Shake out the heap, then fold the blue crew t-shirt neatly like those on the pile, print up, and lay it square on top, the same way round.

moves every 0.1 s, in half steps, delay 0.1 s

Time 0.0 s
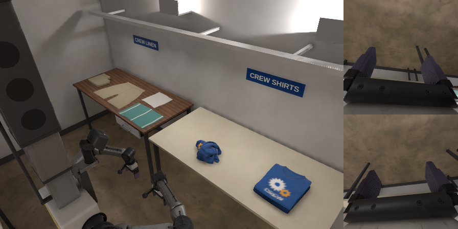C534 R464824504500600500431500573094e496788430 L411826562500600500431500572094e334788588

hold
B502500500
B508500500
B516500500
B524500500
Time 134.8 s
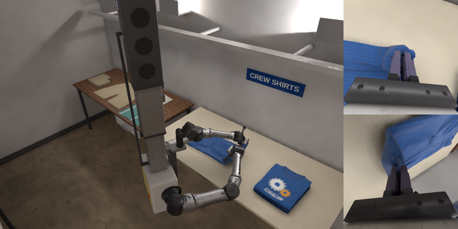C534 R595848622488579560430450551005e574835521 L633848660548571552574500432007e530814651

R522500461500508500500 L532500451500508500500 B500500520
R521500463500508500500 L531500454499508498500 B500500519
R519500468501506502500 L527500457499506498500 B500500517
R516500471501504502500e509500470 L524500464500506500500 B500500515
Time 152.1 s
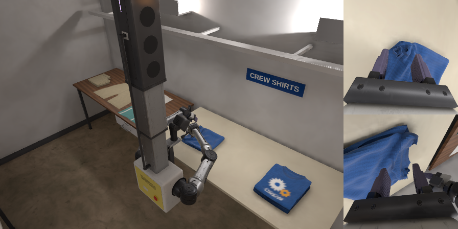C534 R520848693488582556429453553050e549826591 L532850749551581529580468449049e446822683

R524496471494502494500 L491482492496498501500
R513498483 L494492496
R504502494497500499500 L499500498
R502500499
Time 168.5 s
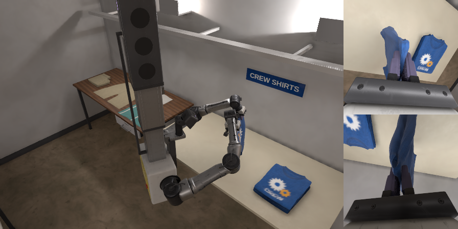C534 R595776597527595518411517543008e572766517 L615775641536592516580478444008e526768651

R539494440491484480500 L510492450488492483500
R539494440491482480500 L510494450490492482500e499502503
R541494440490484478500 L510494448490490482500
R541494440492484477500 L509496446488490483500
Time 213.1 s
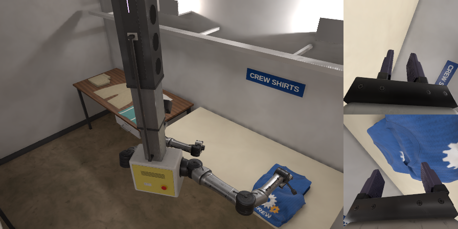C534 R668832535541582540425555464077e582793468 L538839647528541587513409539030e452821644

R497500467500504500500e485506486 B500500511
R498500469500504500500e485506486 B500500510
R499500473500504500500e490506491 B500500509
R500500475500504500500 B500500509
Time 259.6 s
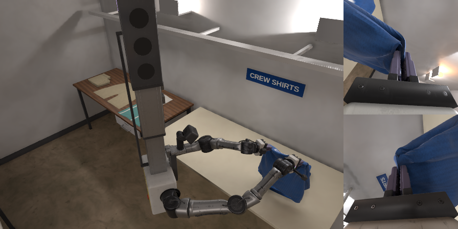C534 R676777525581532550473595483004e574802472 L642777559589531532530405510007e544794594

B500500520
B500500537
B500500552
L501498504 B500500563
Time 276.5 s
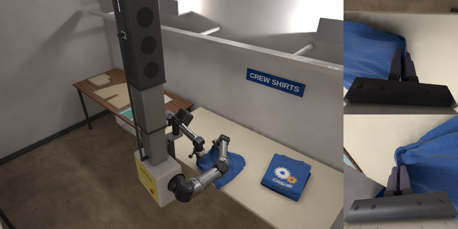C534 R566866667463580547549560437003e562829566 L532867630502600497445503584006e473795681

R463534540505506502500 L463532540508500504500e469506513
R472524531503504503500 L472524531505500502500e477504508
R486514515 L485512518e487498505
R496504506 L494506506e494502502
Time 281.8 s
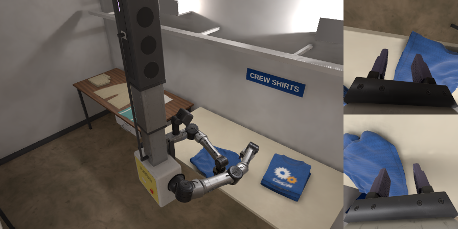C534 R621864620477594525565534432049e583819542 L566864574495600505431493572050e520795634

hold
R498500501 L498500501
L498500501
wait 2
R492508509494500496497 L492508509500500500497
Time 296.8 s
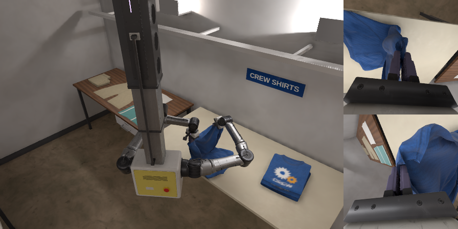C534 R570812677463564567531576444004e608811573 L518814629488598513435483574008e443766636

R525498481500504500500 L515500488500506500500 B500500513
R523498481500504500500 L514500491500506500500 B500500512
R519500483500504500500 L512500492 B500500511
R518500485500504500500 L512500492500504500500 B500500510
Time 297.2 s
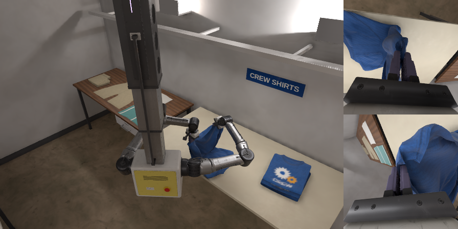C534 R570812678463564567532576444004e609810573 L518814629488598513435483574008e443766634

R516500486500504500500 L510500492 B500500508
R515500488500504500500 L511500494500504500500 B500500508
R513500489 L509500495 B500500507
R510500492500502500500 L507498496 B500500506
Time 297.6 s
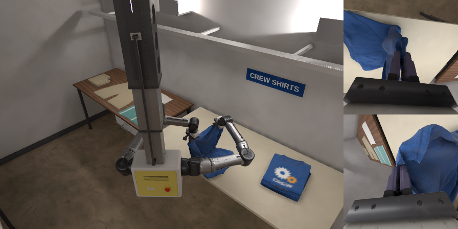C534 R570812678463564567532576444004e609809572 L518814629488598513435483574008e443767632

R508500493 L505498496502502499500 B500500504
R506500494500502500500 L505500496 B500500504
R507500496
hold
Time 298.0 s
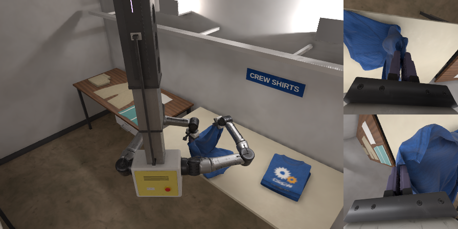C534 R570812677463564567532576444004e609808572 L518814629488598513435482574008e443767632

R502500499
hold
hold
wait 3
R487500513 L487500513
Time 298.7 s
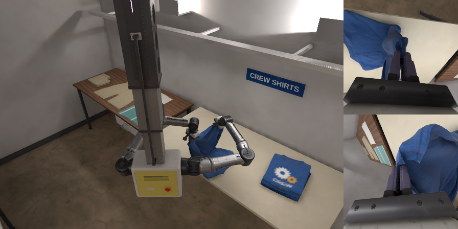C534 R570812677463564567532576444004e609808572 L518814629488598513435482574008e443767631

R472502529 L474502528
R456504545499502498500 L458504544501502502500
R448506552497502499500 L450508551
R447512554 L447512554503502501500
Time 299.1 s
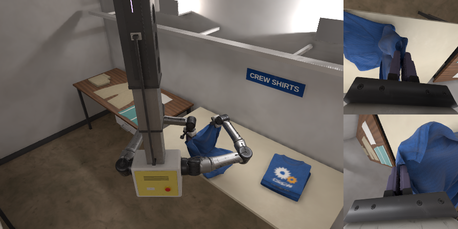C534 R564813684464565567532576443004e607810579 L512815636488598514436482575008e438767634

R446514557500502500500 L447514554503502501500
R444518557499502498500 L447516556
R445520555497504499500 L447520556501502502500e451506517
R449520554 L449520554
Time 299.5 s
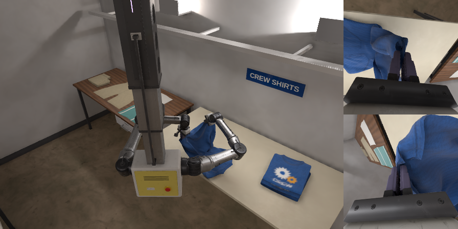C534 R552816696465566566532575442004e601813593 L501818647488598515437481575008e427769639

R451522553 L451522553503502501500
R452528552499502498500 L450528551
R452532550 L450532551503500503500
R454538550497502499500 L452538550
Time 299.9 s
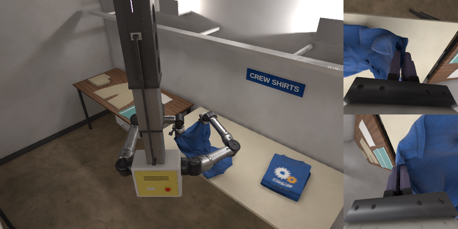C534 R542821707466567566531574440004e592816605 L490823658487598516438479576008e417772643

R455544547 L456542549
R455548547500502500500 L456550549
R455552547499502498500e458512538 L455550547503500501500
R456556545497502499500 L455554547
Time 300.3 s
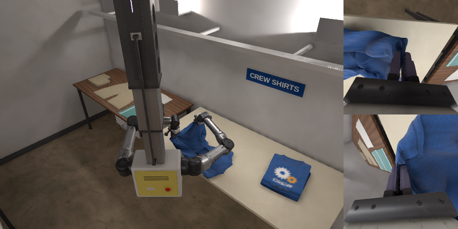C534 R532831717467568565531573439004e583820615 L481833669486598517438478575008e408778645

R457554547 L457554547e471526508
R458558544500504500500 L457556547503500501500
R458556544499504498500 L458554544
R460554543 L457556542
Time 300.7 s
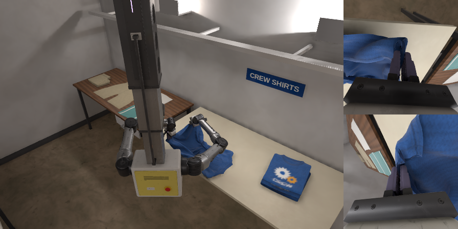C534 R524841726468569565530572438004e573823623 L473843677485597518438476575008e402784647

R458552544497502499500 L458552544
R460556543 L458554544
R460556543499502498500 L460554543
R461556541499504498500 L461556541e486532503
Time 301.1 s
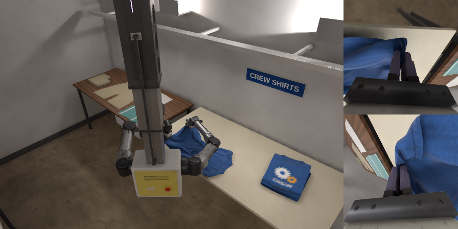C534 R514854736470570564530571436004e560827630 L463856687485597519438476575008e397791648

R461556539 L463556540e490528501
R464554538498502501500 L464554538
R467550534497502499500 L467550534
R474540528 L474540528
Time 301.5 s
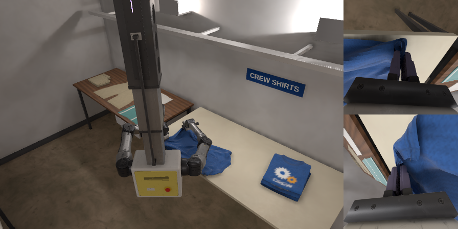C534 R507866744471571564529570435004e545830635 L455868696485597518438476575008e394798649

R482530521500502500500 L481532519
R493516511 L491516510
hold
hold
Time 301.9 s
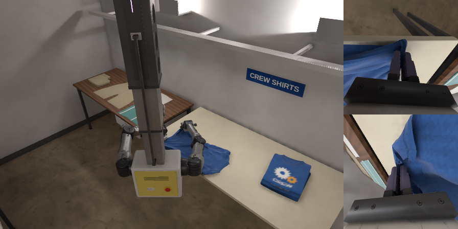C534 R503872748472572564529570434004e533830638 L452873699485597519438476575008e393803649

hold
hold
R498502501 L503502503
R498504501 L507506508500498500500
R499508498 L511510513
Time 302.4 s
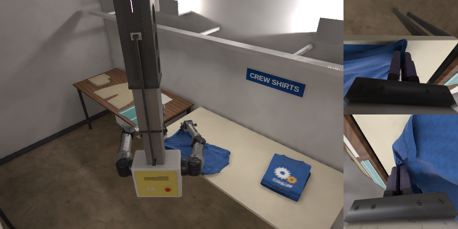C534 R503872748472572564529570434004e532830638 L452873699485597519438476575008e394803649

R499510498 L514512516500498500500
R499510498 L516512516500496500500
R498508501 L515512514
R500508500 L511510513
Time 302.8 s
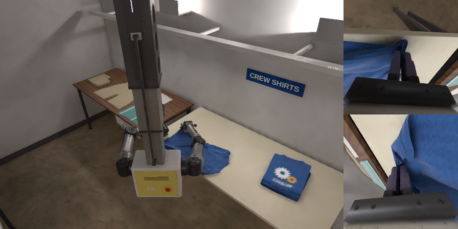C534 R503873747472572564529570434004e532830638 L455875702485597518437476574008e398805649

L508510510503498501500
hold
L502504499500500500500
R500502500 L500504500
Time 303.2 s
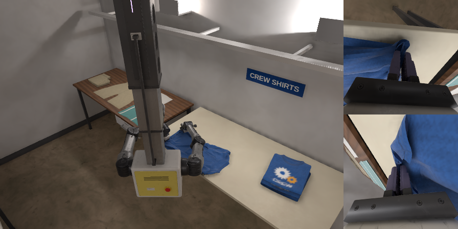C534 R503874747472572564529570434004e531831638 L456876704484597519436475572008e402807649

hold
hold
hold
R500492500500500500524 L495504504500500500522
R500482500500500500532 L490500508500500500530
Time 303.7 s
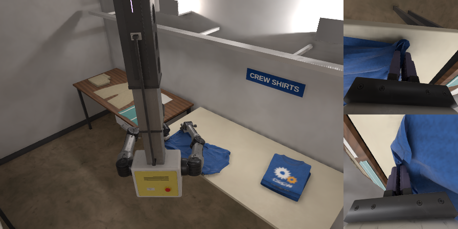C534 R503875747472572564529570434004e531831638 L457876704484597518436476573008e402807649

R500474500 L486492513
R498466501500500500538 L484480516500500500536
R499448496 L487458513e492472501
R501436491 L494442506e492462503
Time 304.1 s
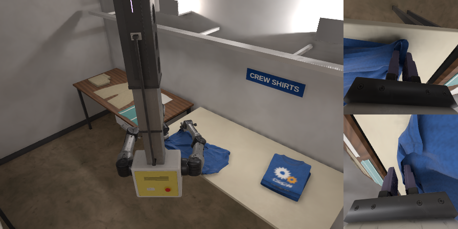C534 R503870747472572564529570434022e533829638 L454875707484597518436476573016e401806649

R506454492 L499456503
R502484495
hold
L497500499
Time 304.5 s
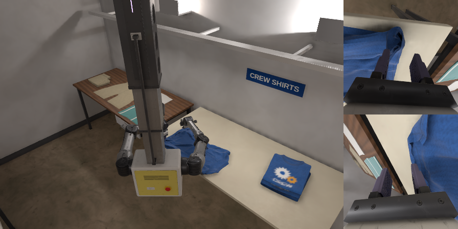C534 R503861746472572564529570434042e539826638 L454866708485597518436476573044e399801649

hold
hold
hold
R510494480496506499500
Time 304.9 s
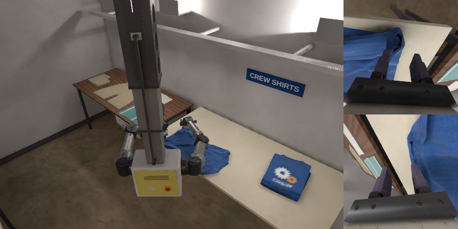C534 R503861746472572564529570434042e539826638 L453866708484597518436476573044e399801649

R522486454489510499500
R538480432485514501500
R544478419482518502503e595498463
R547476410480520503500e594490461
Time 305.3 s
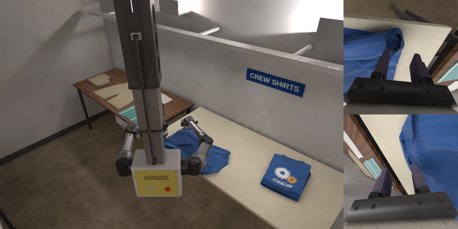C534 R507858738476575561524566429042e550827634 L453866707484597518436476573044e399801649

R548476405480522503500
R549480403480522503500
R547484403478522503500
R547488403477522501500
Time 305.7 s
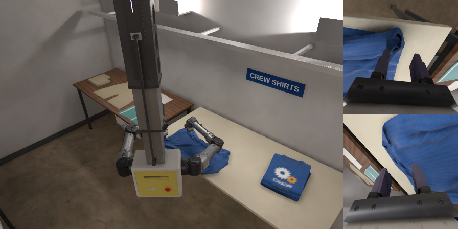C534 R517853719484583554511556418045e568826626 L453866707485597518436476573044e399801649

R545492404477522501500
R545496404480524503500
R545500404480526503500
R545502404479528501500
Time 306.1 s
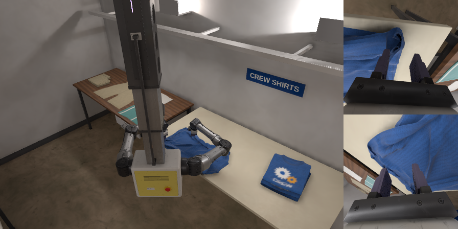C534 R526851699490590543496543410045e581824616 L453866708485597518436476573044e399801649

R545504404481532500500
R545506404481534500500
R543508403481532500500
R543510403481532500500e542488443
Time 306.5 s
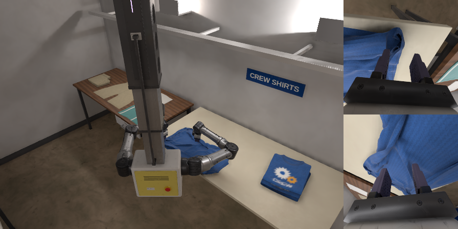C534 R536852679498594533475531408045e591824605 L453866707485597518436476573044e399801649

R543512403482534502500e541486440
R541516403482534502500e538484438
R540518406481532500500
R536518409483530500500
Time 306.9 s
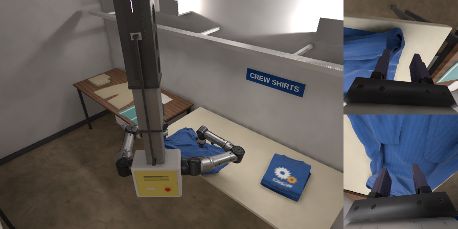C534 R544855658503598521454520414045e600821592 L453866707485597518436476573044e399801649

R533520417484528501500
R526518434487524500500
R520514453489518499500
R510506473
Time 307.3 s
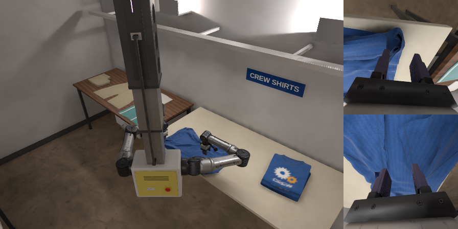C534 R551859642506599509437511423045e606818580 L453866707485597518436476573044e399801649

hold
R500500500
hold
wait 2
R509514495497498503500
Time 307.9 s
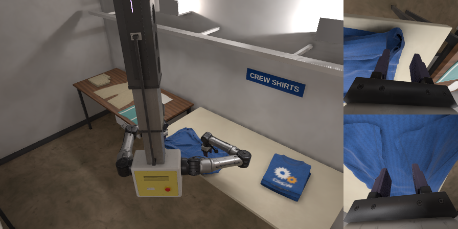C534 R552859638507600506434509425045e607817577 L453866707484597518436476573044e399801649

R517528488494496506495
R526542483492494509500
R527548480491492510493
R518546485490494508500
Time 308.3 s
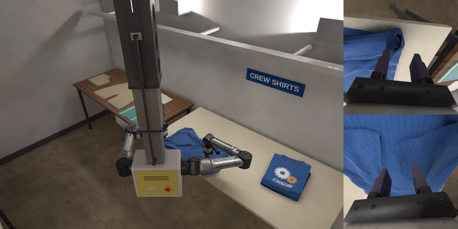C534 R555865636503600503436504423045e608817574 L453866707484597518436476573044e399801649

R508540493494496506500
R501534497497496503500
R502530499
R500526500
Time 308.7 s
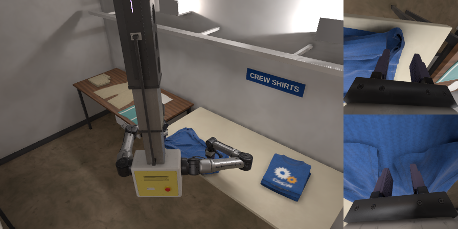C534 R558873634498600498439497421038e608818571 L453866707484597518436476573044e399801649

R500522500
R500514500
R500508500500500500492
R497502497
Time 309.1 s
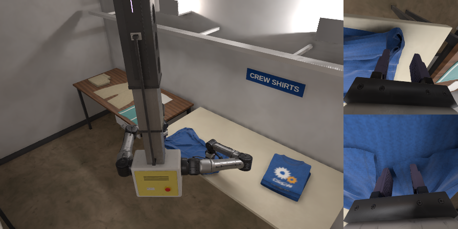C534 R558878634498600497439497420038e608820571 L453866707484597518436476573044e399801649

R496500495500500500484
R496500493
R493500492500500500490
R493500492500500500490
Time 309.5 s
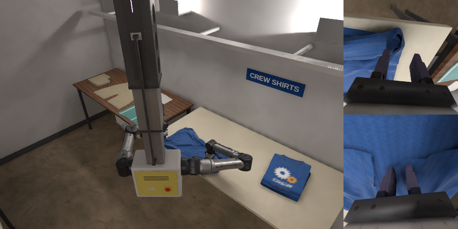C534 R558878633498600497439497420023e608820571 L453866707484597518436476573044e399801649

R493500492500500500492
R496500493500500500494
R496500493
hold
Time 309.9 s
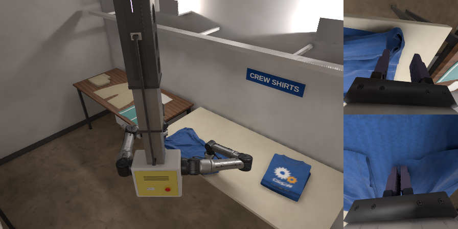C534 R556878632498600497439497420006e608819571 L453866707484597518436476573044e399801649

R497500499
hold
R500500500500500500490
R500500500
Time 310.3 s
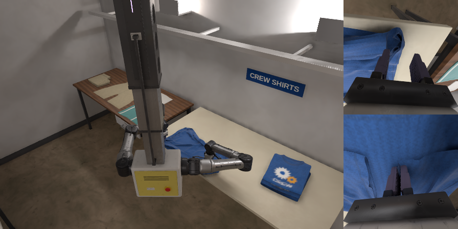C534 R556878631498600497439497421006e608819570 L453866707484597518436476573044e399801649

hold
hold
R501496502
R503490503
R506484504
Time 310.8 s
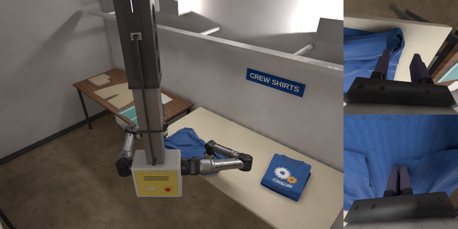C534 R556878631498600497439497420005e608819570 L453866707484597518436476573044e399801649

R506482506
R506480506
R506480506
R506484504
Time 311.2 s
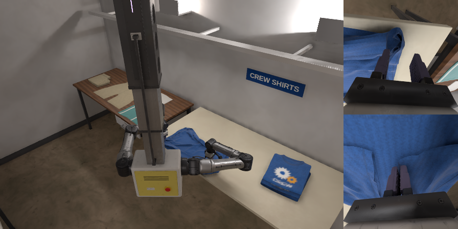C534 R557874632498600497439497421005e609818570 L453866707484597518436476573044e399801649

R505490502
R503494501
hold
hold
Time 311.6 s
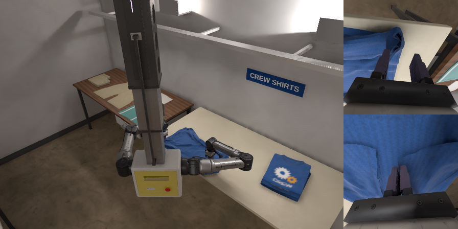C534 R558872633498600497439497420005e609817570 L453866707484597518436476573044e399801649

hold
R506502506
R513502513500498500500
R520502521500496500500
R524500526500494500500
